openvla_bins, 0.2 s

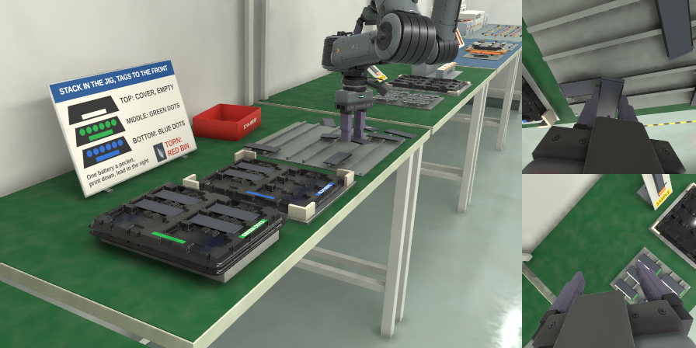R 407 -521 2093, -17 66 73, 93 -14 34, 94. L 245 -104 1470, 0 96 29, 80 -18 57, 37. Base. Camera 481, 1 -93 -36

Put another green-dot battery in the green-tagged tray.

128 128 128 128 128 128 255 114 131 103 111 117 124 0 128 128 128
